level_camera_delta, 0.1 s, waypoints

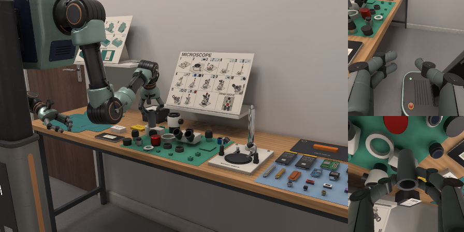R -116 388 1467, -1 91 42, -100 0 -3, 27, tips 0 -22 145, 12 22 146, -12 22 147. L -501 431 1390, 77 47 -43, -48 0 -88, 30, tips 0 24 145, 12 -23 146, -12 -23 146. Base. Camera 532, -1 27 96, 100 3 0

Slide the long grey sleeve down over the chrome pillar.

R546479481500518500486t500516494i500488496m500486495 L500500500500500501499t500500500i500500500m500500500 B500500500
